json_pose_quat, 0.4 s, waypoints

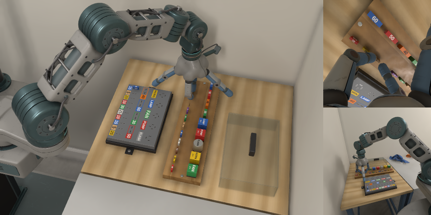R 554 313 849, 6 0 -100, 0 -100 0, 14, tips 0 -17 157, 124 0 138, 0 17 157, -124 0 138. Base. Camera 675 -619 1833, -15 64 -75, 97 24 1
{"arm": {"position": [0.554, 0.313, 0.849], "rotation": [0.000, 0.999, -0.002, 0.032], "gripper": 0.014, "thumb": [0.000, -0.017, 0.157], "index": [0.124, 0.000, 0.138], "middle": [0.000, 0.017, 0.157], "ring": [-0.124, 0.000, 0.138]}, "base": [0.000, 0.000, 0.000]}

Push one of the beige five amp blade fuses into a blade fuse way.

{"arm": {"position": [0.552, 0.313, 0.847], "rotation": [-0.001, 0.999, 0.001, 0.034], "gripper": 0.012, "thumb": [0.000, -0.014, 0.157], "index": [0.123, 0.000, 0.139], "middle": [0.000, 0.015, 0.157]}}
